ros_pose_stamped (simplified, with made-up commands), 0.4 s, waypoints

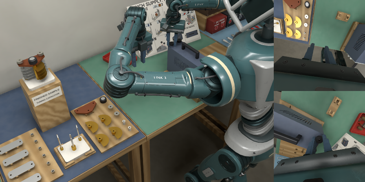R 488 24 192, 1 1 -100, 76 65 1, 22. L 373 298 271, 0 0 -100, 0 -100 0, 34. Base. Camera -458 839 1001, 63 -40 -67, -57 -82 -4
right_pose: {position: {x: 0.4884, y: 0.0237, z: 0.1915}, orientation: {x: 0.421, y: 0.907, z: 0.005, w: 0.003}}
right_gripper: {position: 0.0222}
left_pose: {position: {x: 0.3728, y: 0.2983, z: 0.2710}, orientation: {x: -1.000, y: -0.002, z: -0.001, w: 0.000}}
left_gripper: {position: 0.0338}
base: {forward: 0.0000, left: 0.0000, turn_left: 0.000}

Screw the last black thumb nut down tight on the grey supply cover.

right_pose: {position: {x: 0.4884, y: 0.0238, z: 0.1915}, orientation: {x: 0.641, y: 0.768, z: 0.004, w: 0.005}}
right_gripper: {position: 0.0173}
left_pose: {position: {x: 0.3729, y: 0.2984, z: 0.2710}, orientation: {x: -1.000, y: -0.002, z: -0.001, w: 0.000}}
